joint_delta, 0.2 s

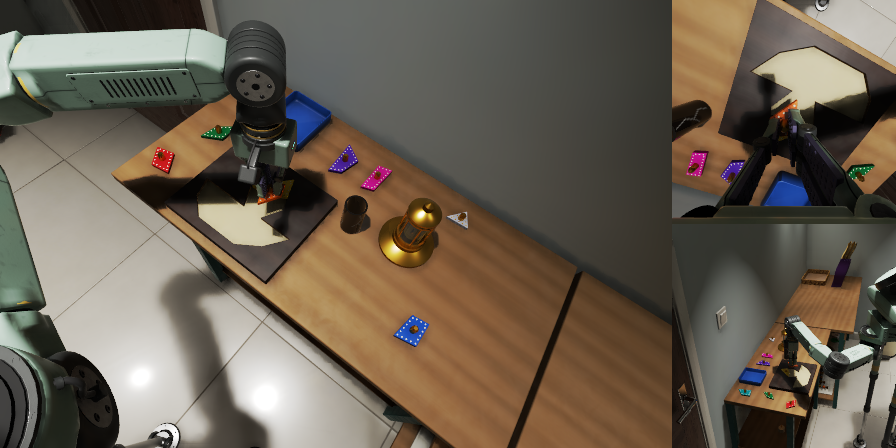R joints -48 103 77 118 73 95 107, 629 -93 86, 1 0 -100, -3 100 0, 10. Torso joints 557. Base. Camera 304 -237 603, 48 2 -88, 23 -97 10

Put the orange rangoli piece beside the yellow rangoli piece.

R496482528514521481502496 B500500500
